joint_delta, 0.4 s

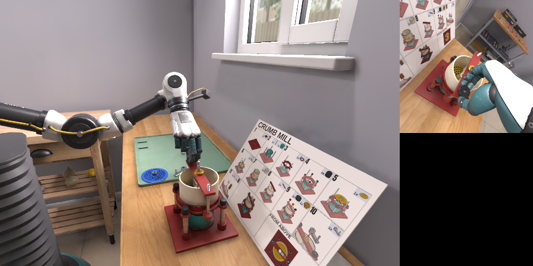R joints 64 17 50 -31 -109 80, 569 -491 190, 0 0 -100, -27 -96 0, 21, tips 15 29 124, 23 65 125, 6 65 125, -10 42 56, -22 42 51. Torso joints 308. Base. Camera 229 -965 490, 58 73 -36, 79 -62 1

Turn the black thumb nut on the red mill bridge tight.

R520498463494489542485t502520494i499492498m500489496r500501499l501499501 B500500500
